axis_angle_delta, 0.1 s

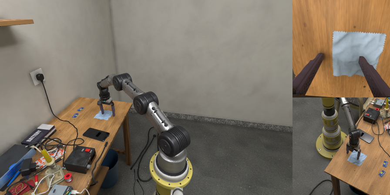R 473 -414 777, 0 -7 -100, 100 -9 1, 80. Camera 18 411 1432, 18 -85 -50, -98 -20 0

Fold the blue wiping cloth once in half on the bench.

position: 0.2 -0.2 1.7; rotation: -0.92 -0.38 -0.14 0.3
